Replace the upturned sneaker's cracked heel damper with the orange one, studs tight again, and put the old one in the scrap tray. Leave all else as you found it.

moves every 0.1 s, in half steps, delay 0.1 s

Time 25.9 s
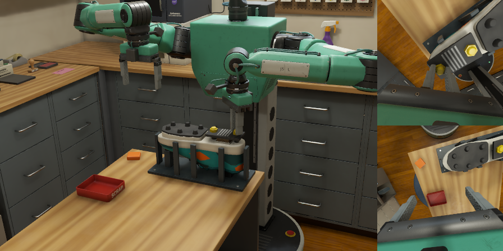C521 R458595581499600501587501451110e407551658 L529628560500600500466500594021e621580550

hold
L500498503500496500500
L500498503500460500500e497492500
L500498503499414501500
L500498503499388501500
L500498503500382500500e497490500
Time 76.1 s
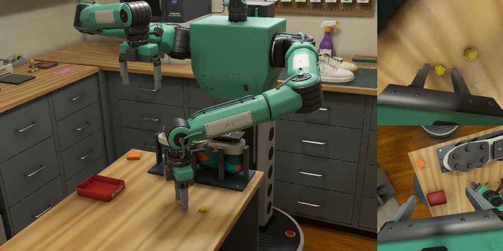C521 R458595581499600501587501451110e407551659 L486668527500600500526500404060e575593548

hold
hold
L501488501
L503472503
L503446503500504500500e499470499
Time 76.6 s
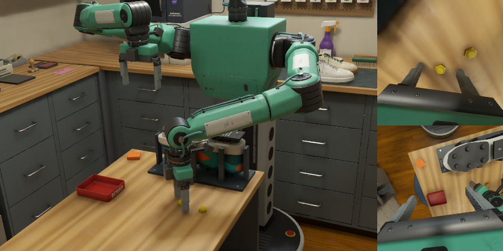C521 R458595581499600501587501451110e407551659 L486667527500600500526500404076e575593548

L506418505500514500500
L509400511499522499500
L514394518499524499500
L521396524500524500500e523452499
L530400532500526500500e533450499
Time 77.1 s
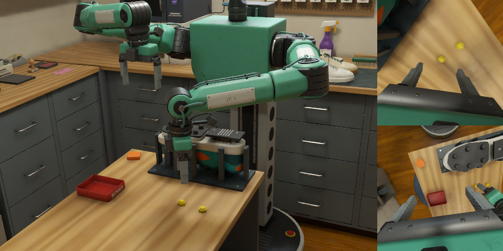C521 R458595581499600501587501451110e407551659 L488644529500600500511500401076e578582548

L541410544500526500500e543454500
L553422558500526500500e555462501
L562438566500526500500
L570452572501526499500
L571466576501524499500
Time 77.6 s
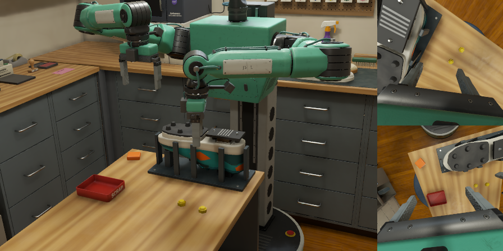C521 R458595581499600501587501451110e407551659 L501623543499600499487499401076e592570548

L573482581501524499500e565492504
L568490577501526499500e558494506
L562496568501526499500e551502505
L547502552501522499500e537508503
L527508532501516499500e523506501
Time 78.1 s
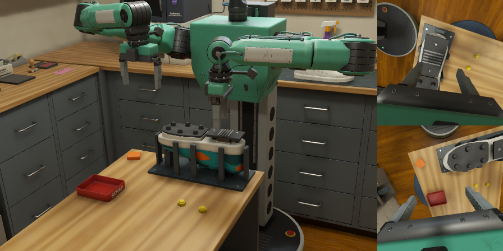C521 R458595581499600501587501451110e407551658 L518619561500600499465499406076e609568549

L512508516501510499500
hold
hold
hold
L500510503
L500524503
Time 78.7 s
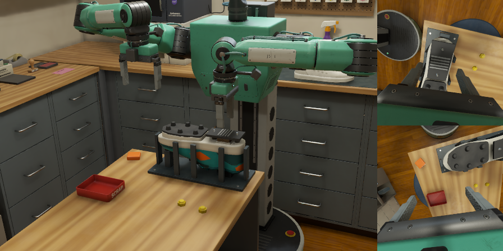C521 R458595581499600501587501451110e407551658 L521621564500600500459500409076e612569550

L500538503
L500544503
L500536503
L500524503499502501500
L500510503
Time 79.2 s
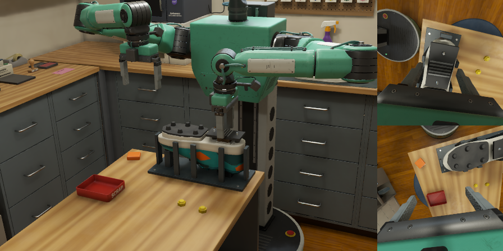C521 R458595581499600501587501451110e407551658 L521630564500600500459500409076e612573549

L500502503500500500500
hold
hold
R500498503500500500460 L501498501500500500460
R500498503500500500460 L501498501500500500460
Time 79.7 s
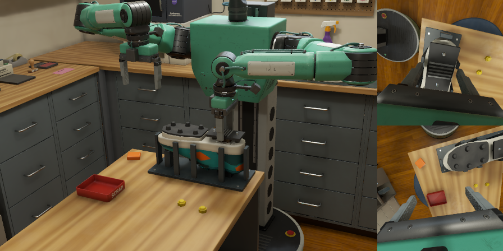C521 R458595581499600501587501451110e407551658 L520631564500600500458500409076e612574549

R500498503500500500466 L501498501500500500460
L500498503500500500490
L500498503500500500490
L500498503500500500490
R501498501500508500500 L500494503
R501498501499522499500 L500488503
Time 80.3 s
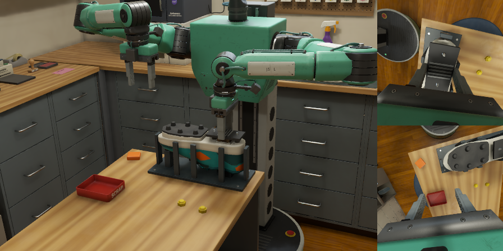C521 R458595581499600501587501451066e407551658 L520631564500600500458500409057e612574549

R501498501499532499500 L501480501
R500498503499536499500 L500476503
R500498503500538500500 L498468493
R500498503500538500500 L493460475
R508502499500536500500 L487464448e492484501
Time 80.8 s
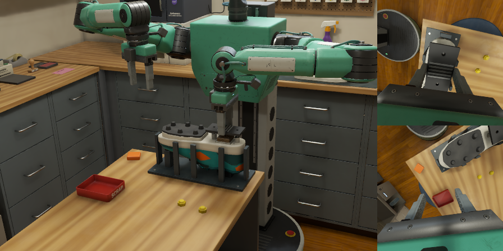C521 R458595581500600500570500429066e407550659 L520627564500600500458500409057e612572549

R522508496500536500500 L481480422e483494498
R546516490500536500500 L477494402e477504496
R571526483500536500500 L477498397e470506495
R586534478500536500500 L477498397e464502495
R595536477500536500500e552494442 L477498399
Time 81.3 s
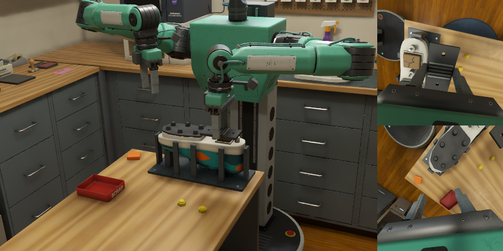C521 R467598579500600500543500410066e411548654 L515622542500600501458501409057e608571548

R598536477500536500500e559494440 L475498398
R596536476499536499500e561498440 L474498400
R596538476499536499500 L476498404
R595538477500536500500 L479498418
R595538477500536500500 L483498437
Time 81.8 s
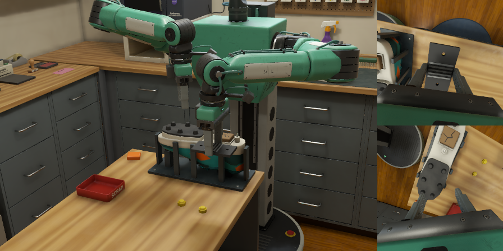C521 R492609572500600500511500401066e427547638 L508622515500600501458501409057e596572547

R596536479499536499500 L490498459
R589534480499536499500 L493498481
R578530481499538499500 L497498495
R554524487499536499500e552504471
R532520494499536499500
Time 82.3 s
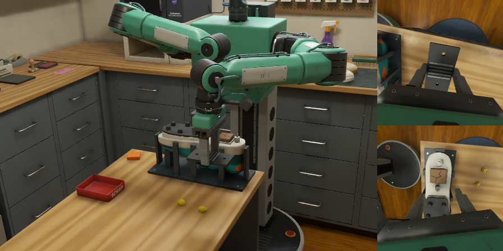C521 R516619565500600500477500403066e446549625 L506622505500600500458500409057e589573547

R513512501499528499500
R502504504500514500500
hold
L500496503
R500498503
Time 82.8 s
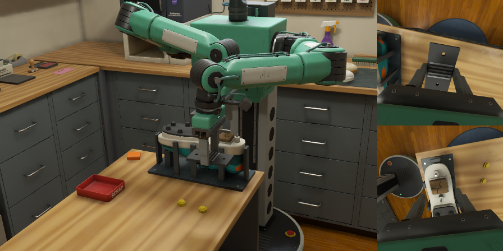C521 R520622564500600500458500409066e450548623 L506622505500600500458500409057e589573547

hold
hold
R499498504 L497496503
R498496506
hold
R499498504
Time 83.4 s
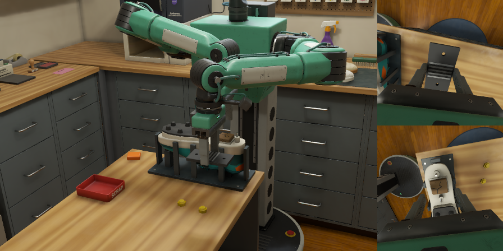C521 R520622564500600500458500409066e450548623 L506622505500600500458500409057e589573547

hold
R500500503
R502512504
R500526506
R500542506
R500550503
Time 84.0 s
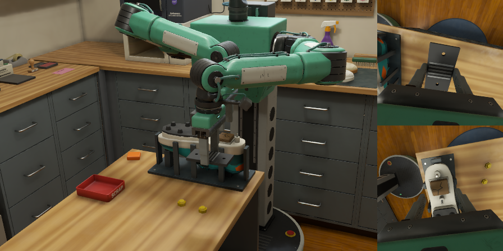C521 R521624565500600500458500409066e450549623 L506622505500600500458500409057e589573547

R502542504
R500526506
R499510504
hold
hold
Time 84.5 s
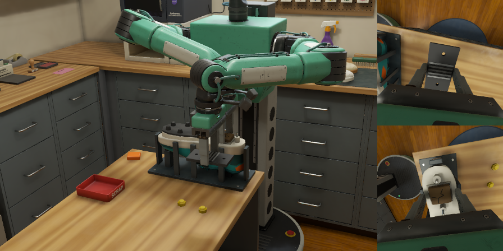C521 R521634565500600500458500409066e450554621 L506622505500600500458500409057e589573547

R499500501500502500474
hold
R500498503
hold
R499494504
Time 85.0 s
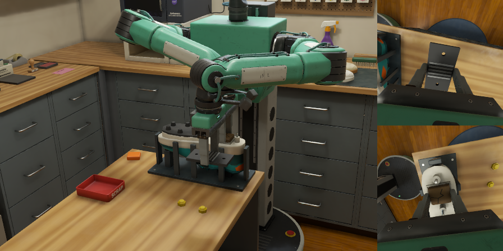C521 R521634565500600500458500409045e450554621 L506622505500600500458500409057e589573547

R499480504
R496462502
R477442499
R453430496
R423448491499500499500
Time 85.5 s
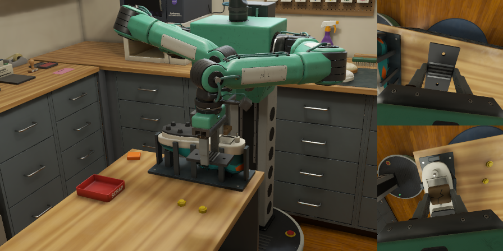C521 R518625564500600500458500409045e449551623 L506622505500600500458500409057e589573547

R403476486e447496530
R391494484
R390498483
R393502485
R393504485
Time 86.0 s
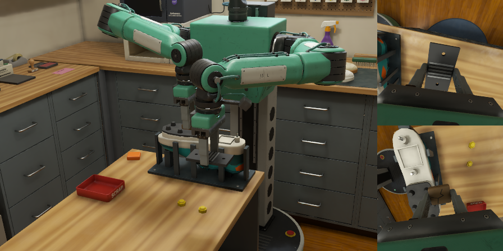C521 R492620560501600500458500409045e434550631 L506622505500600500458500409057e589573547

R393510485
R391518484
R394526484
R398532485e472528513
R398536485
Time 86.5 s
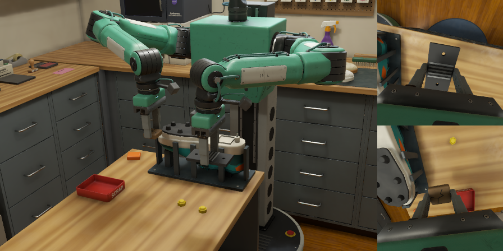C521 R464625555501600500458500409045e422556638 L506622505500600500458500409057e589573547

R400536486
R403540486
R401542485
R403544486
R410546487
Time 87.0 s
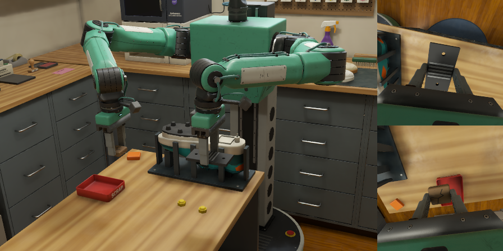C521 R437636550501600500458500409045e416564641 L506622505500600500458500409057e589573547

R431556490
R459562495
R483550498
R497530500
R503512503
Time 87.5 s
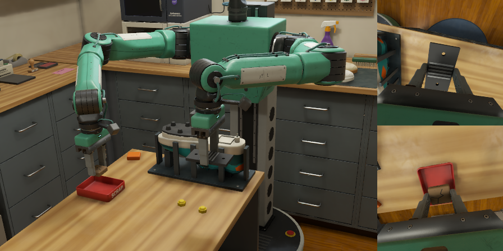C521 R424650548501600500458500409045e414575640 L505622505500600500458500409057e589573548

hold
hold
R500498503
R500500503 L500498503
R502512504
R503528508
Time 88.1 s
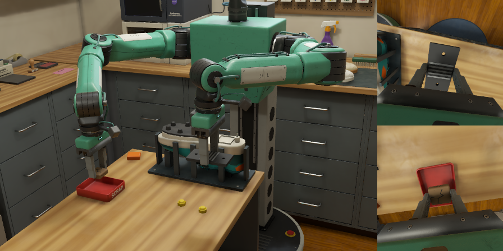C521 R424652548501600500458500409045e414576640 L506622505500600500458500409057e589573547

R503548508501502501500e508522491
R502558507
R501546501499500501500
R500530503
R500518503
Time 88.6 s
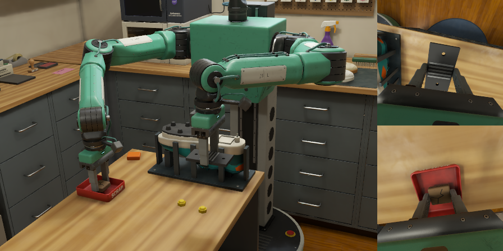C521 R425664549500600500457500410045e415581638 L506622505500600500458500409057e589573547

R500510503
R500504503
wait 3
R500498503
hold
hold
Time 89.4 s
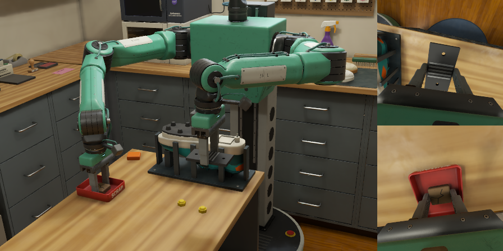C521 R424666549500600500457500410045e415582638 L506622505500600500458500409057e589573547

hold
R500498503500500500511
hold
hold
R501486501
R502470504500502500500
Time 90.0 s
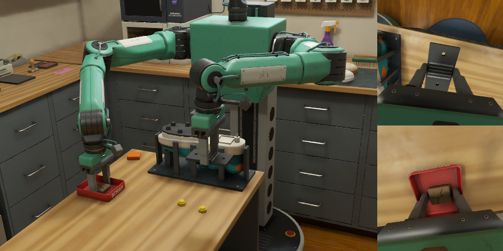C521 R424666549500600500457500410056e415582638 L506622505500600500458500409057e589573547

R505448518500512500500
R512432538500524500500
R521446567500534500500
R527476593500542500500
R532496606500546500500e457468566
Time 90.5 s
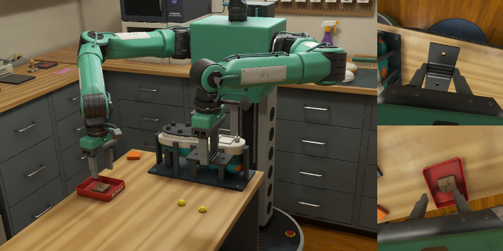C521 R427654556499600500444500417056e409573645 L506622505500600500458500409057e589573547

R535498608500548497500e462468568
R535498608501546499500
R533500607501546499500
R533500607501546499500
R532500609501548499500
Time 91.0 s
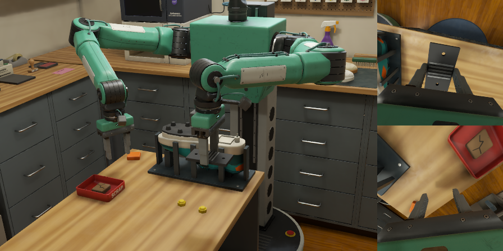C521 R435653584500600499415499448056e399565664 L506622505500600500458500409057e589573547

R530500599500548500500e482486554
R528506583501546499500e487488542
R519514551501546499500
R507520522501546499500
R503516505501530501500
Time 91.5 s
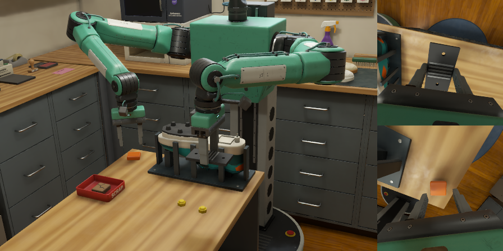C521 R442655607500600499401500488056e394562678 L506622505500600500458500409057e589573547

R501506501501512501500
hold
hold
hold
hold
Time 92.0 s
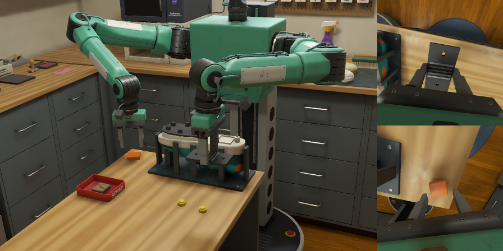C521 R442657607500600500400500502056e394562677 L505622505500600500458500409057e589573547

R501498499
hold
hold
hold
R504510504499500499508
R506522505
